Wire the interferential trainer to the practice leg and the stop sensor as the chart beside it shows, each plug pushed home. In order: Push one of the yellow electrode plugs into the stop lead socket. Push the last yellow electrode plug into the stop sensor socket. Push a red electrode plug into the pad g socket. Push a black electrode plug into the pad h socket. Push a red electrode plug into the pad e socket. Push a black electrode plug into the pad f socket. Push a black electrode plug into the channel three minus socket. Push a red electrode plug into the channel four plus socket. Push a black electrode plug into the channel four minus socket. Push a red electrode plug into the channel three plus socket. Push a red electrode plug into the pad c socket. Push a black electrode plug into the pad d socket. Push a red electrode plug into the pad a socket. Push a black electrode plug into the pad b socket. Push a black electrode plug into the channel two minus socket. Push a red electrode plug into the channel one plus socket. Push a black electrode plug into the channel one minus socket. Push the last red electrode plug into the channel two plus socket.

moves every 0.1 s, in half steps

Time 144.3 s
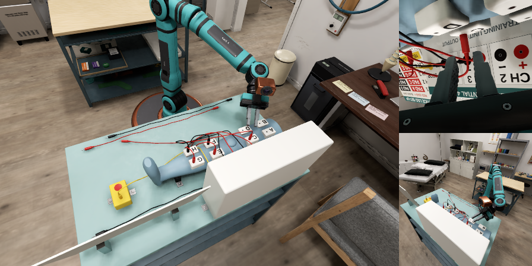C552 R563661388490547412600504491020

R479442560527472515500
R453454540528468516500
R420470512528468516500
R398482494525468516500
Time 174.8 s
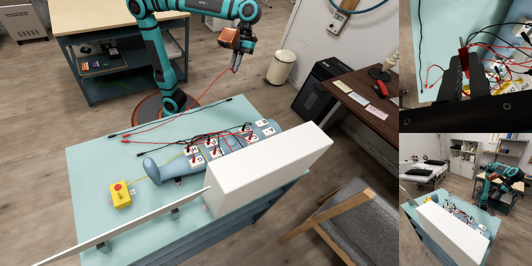C552 R546639444482586453581485443010

R570526421467484526500
R569526423467482526500
R569524423467482526500
R569526423467482526500
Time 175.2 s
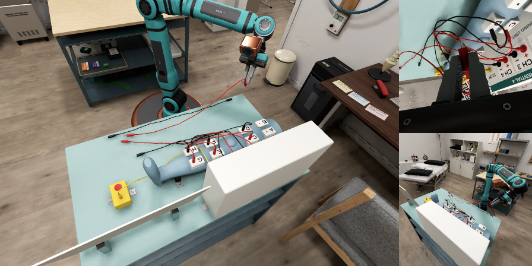C552 R559644429474571435588489454010

R569526423467484526500
R567528424469484525500
R563530425472486522500
R557532427476488519500
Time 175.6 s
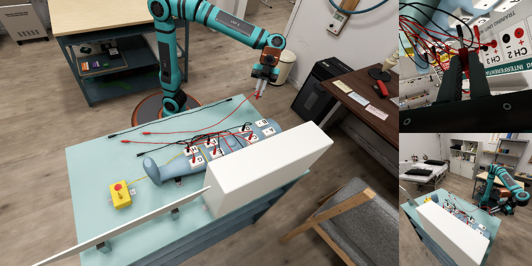C552 R572650415471553420593496464010

R547532427484492512500
R537534430491494507500
R527534431
R521534433
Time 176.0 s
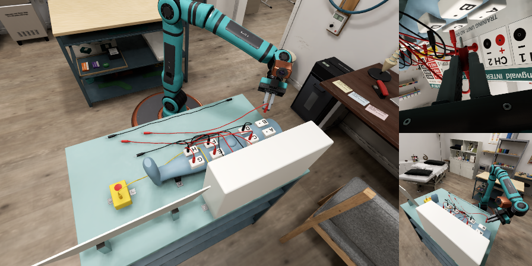C552 R580656402471545415595500468010

R515526435
R510520441
R505512448
R498506456
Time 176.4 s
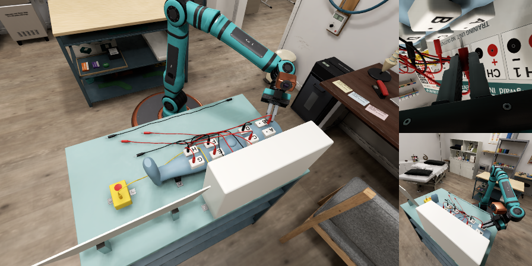C552 R582661391472545415595500468010

R496502465
R495500478
R499498488
hold
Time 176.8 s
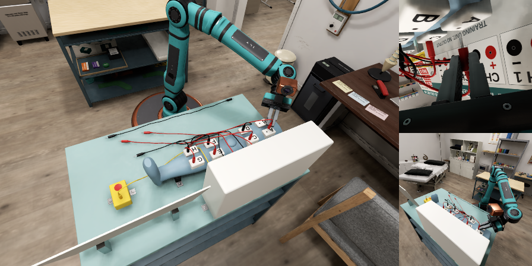C552 R582661386472545415595500468010

hold
hold
hold
R497500500
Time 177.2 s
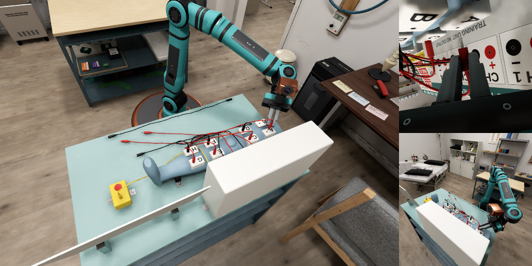C552 R582661386472545415595500468010

R496506501
R496510501
R496510501
R497510500
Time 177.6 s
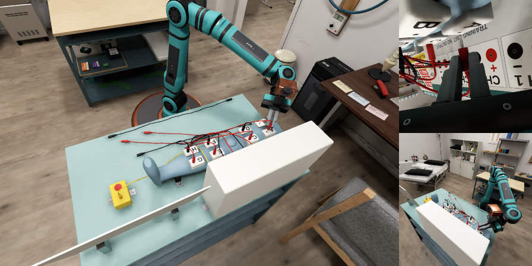C552 R582663386472545415595500468010

R497510500
R498510501
R498510501
R498510501
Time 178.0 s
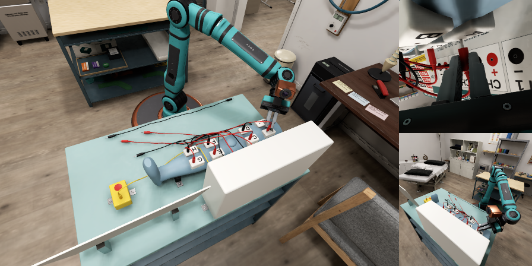C552 R582665386472545415595500468010

R498512501
R498514501
R498514501
R498516501
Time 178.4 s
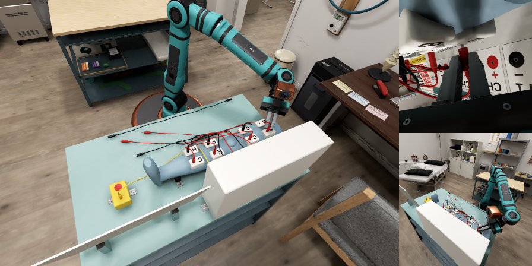C552 R582667386472544415595500468010

R497518500
R497518500
R497516500
hold
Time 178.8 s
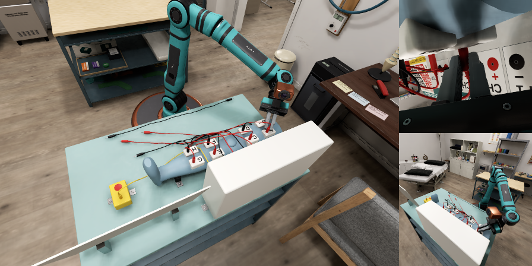C552 R582668386472543414595499469010

hold
R497498500503500500500
hold
hold
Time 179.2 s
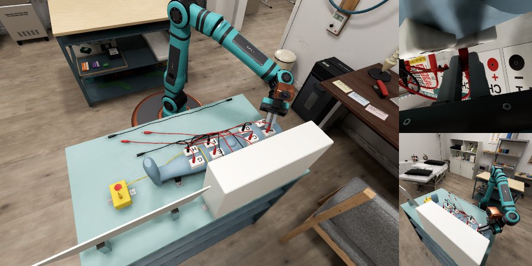C552 R582668386471543415595500468010

hold
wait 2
R497498500502500499510
hold
R498498501
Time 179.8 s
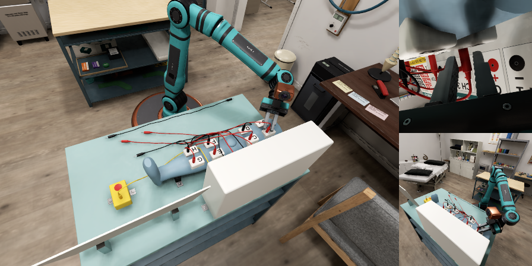C552 R582668386472544415595500469020

hold
R498498504
R498496504
R500492510
R505486519502502499500
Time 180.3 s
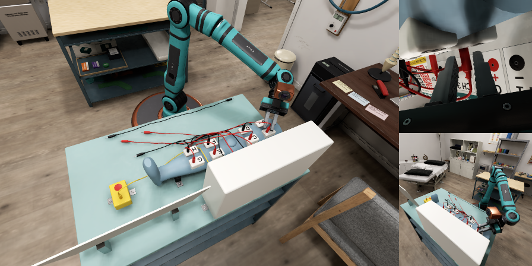C552 R582668386472544415595500469020

R509478534505502496500
R514466550508504494500
R517456560514506489500
R519448566521512481500
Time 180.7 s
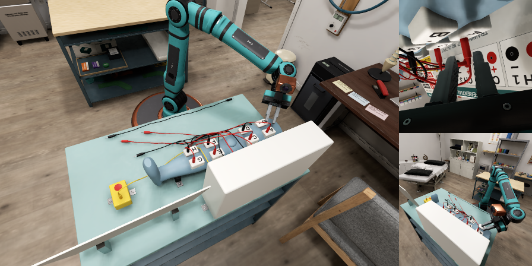C552 R584662394472549418594498466020

R517450563527514476500
R512454564530516474500
R502468560530516474500
R487486558530516474500
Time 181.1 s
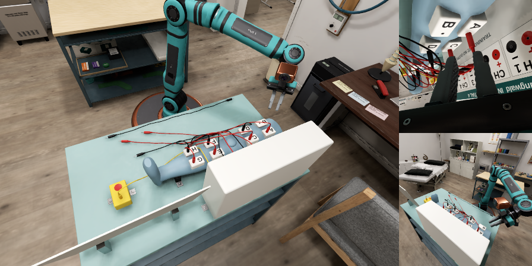C552 R587655406473566430590490457020

R472508558530516474500
R461524557531516475500
R453532557533516474500
R451536557532516472500
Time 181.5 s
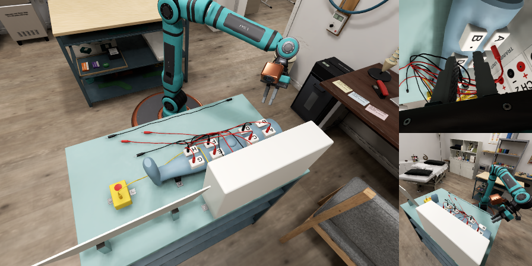C552 R581658416479582447583486446020

R451538557532516472500
R451538557530516474500
R452538558531516475500
R452538558531516475500
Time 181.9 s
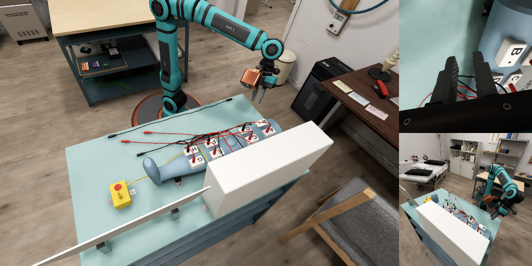C552 R573665426490593465574484435020

R451538557532516472500
R451538557532516472500
R451536557530514474500
R452536558531514475500
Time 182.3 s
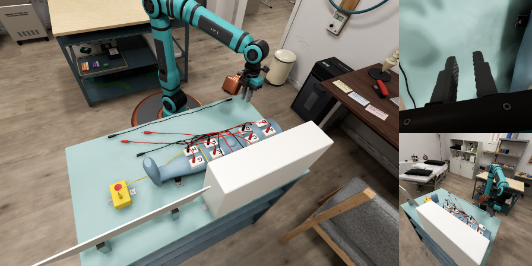C552 R564673436504599484565486425020

R452538558530516474500
R452538558530516474500
R451538557530516474500
R451538557531516475500
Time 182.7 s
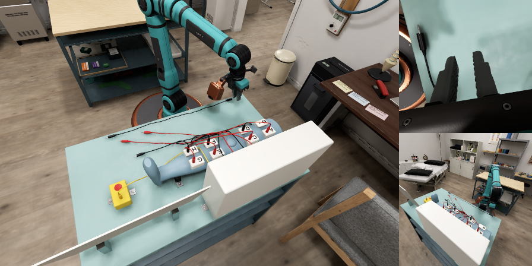C552 R556680446520598502555490417020

R452536556530514476500
R455534553528514478500
R463528544522512480500
R472520532517508486500
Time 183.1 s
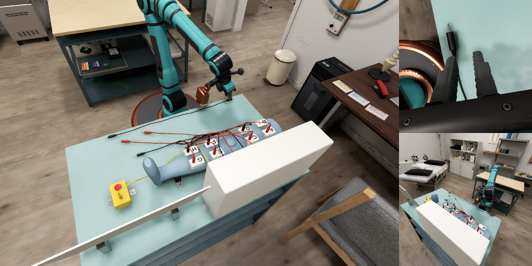C552 R548686456535592516546498411020

R483512521511504491500
hold
hold
hold
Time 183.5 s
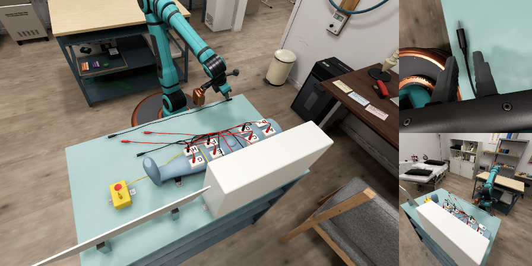C552 R546688458539590520544501410020

R505504503498500501495
R509512508498498501500
R518524514
R524534517500496500500
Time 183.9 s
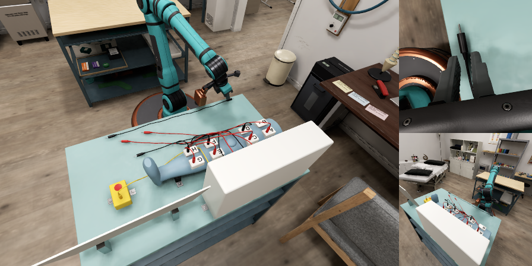C552 R548690459538590520545501411015

R525538519
R521534517
R514524512
R509516508
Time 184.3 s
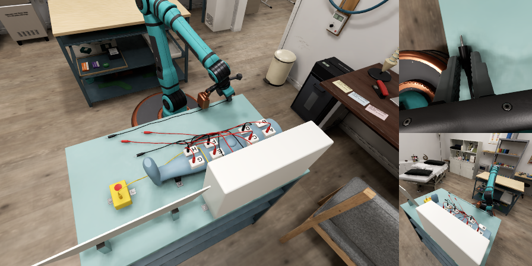C552 R552697462538590520546501411015

hold
R501502502
hold
R498498501500498500485
R498498501
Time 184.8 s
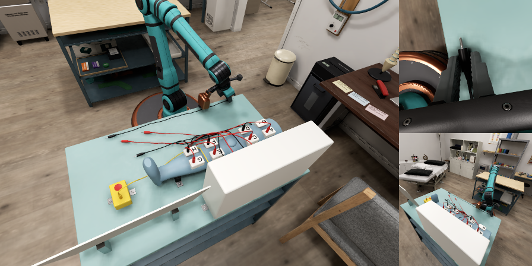C552 R553698462538590520546501411014

hold
hold
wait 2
R498484501498500501500
R497466502497500502500
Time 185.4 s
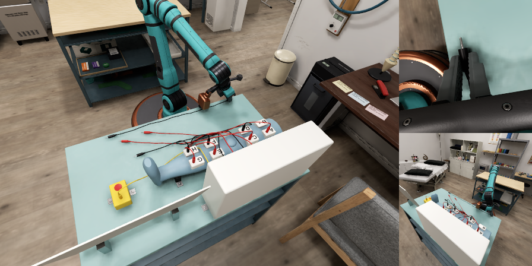C552 R553698462537590521547501412010

R492436506491496505500
R486412508486492508500
R481390512480488513500
R477380516474486518500
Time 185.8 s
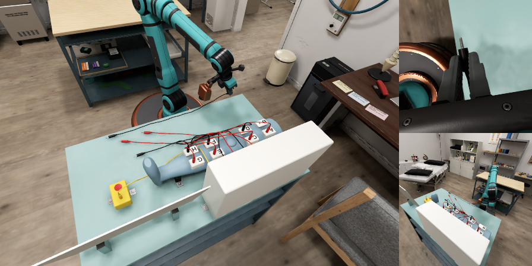C552 R551686463533593516550497413010

R475376520469482522500
R472372522467480523500
R473374521467480523500
R473374521467482523500
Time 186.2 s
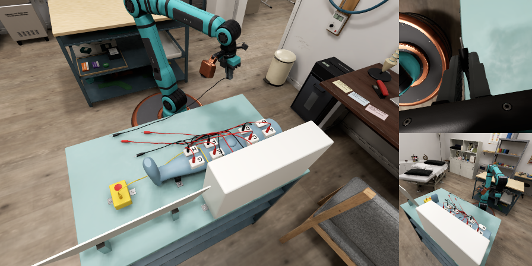C552 R546661467517598498561488422010

R478378520467482523500
R481386515467480523500
R493412495466480524500
R508440471466480524500
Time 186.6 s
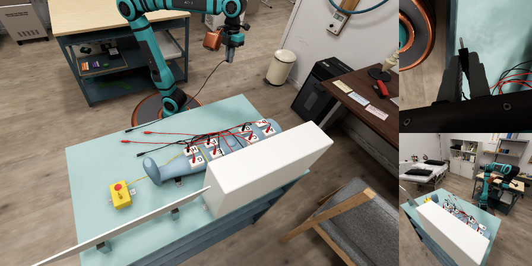C552 R543641469504598478572482433010

R528478442466480524500
R542506418466482524500
R552524405466482524500
R553530399466482524500
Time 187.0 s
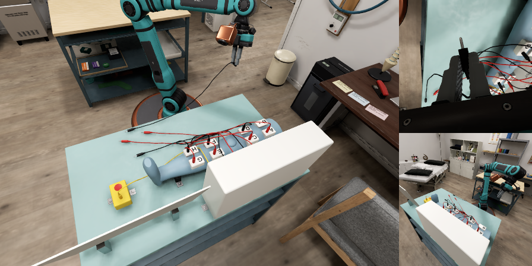C552 R549639456493591459582481445010

R553532399466480524500
R553534399465480523500
R554534401465480523500
R553534402465480523500
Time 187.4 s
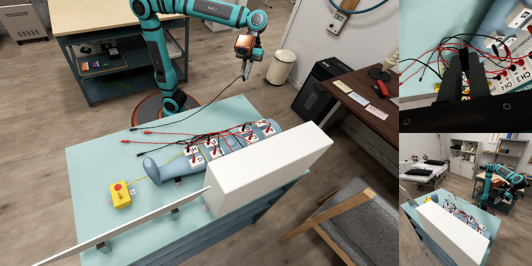C552 R559645438487579440590484459010

R551534403465480523500
R549538408466480522500
R546540413468482520500
R541540419471482521500
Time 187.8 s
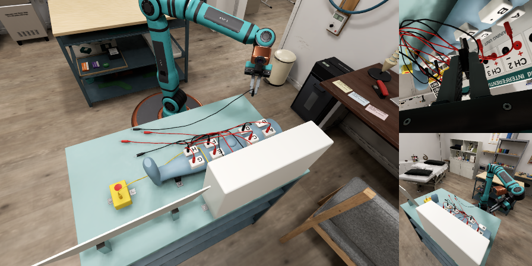C552 R568652421485562423596491473010

R536540426472484520500
R531540430475486517500
R525534435480488513500
R517526438485492510500
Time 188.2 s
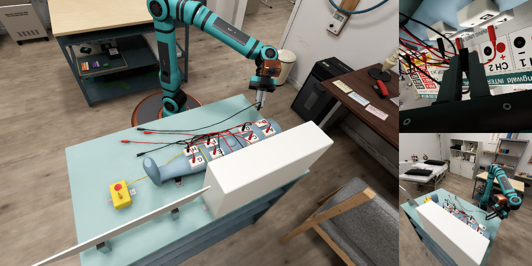C552 R574659408485548413598498483010

R511514446
R506508452496498501500
R501504466
R500500477
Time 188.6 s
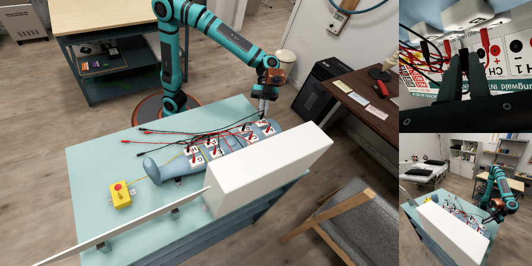C552 R576661399486544411599500485010

R499498488
hold
hold
hold
R498500501
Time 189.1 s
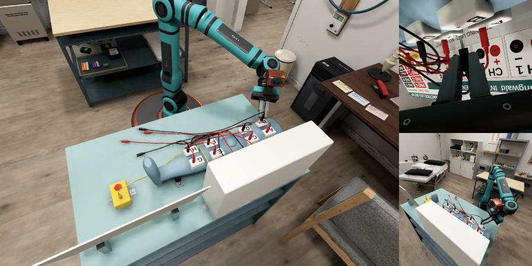C552 R576661397486544411599500485010

R500506503
R500510503
R500512503
R497510502
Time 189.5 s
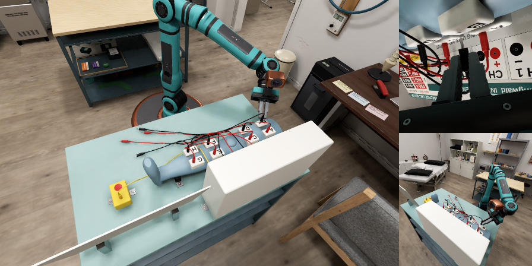C552 R576663397486544411599500485010

R497510502
R497510502
R498510501
R498512501
